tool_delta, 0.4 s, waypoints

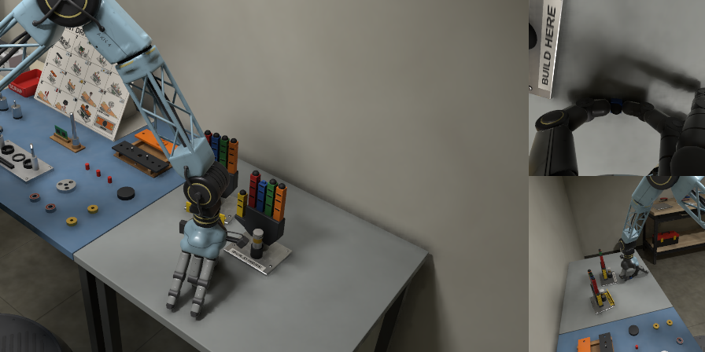R -72 1018 987, 0 100 -2, -32 -2 -95, 17, tips 0 -22 158, 30 125 157, 0 18 160, -30 124 158. Base. Camera 1022, 4 58 81, 100 -7 0

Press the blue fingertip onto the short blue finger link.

R500501499500500500483t500512493i500493506m500479487r500494505 B500500500
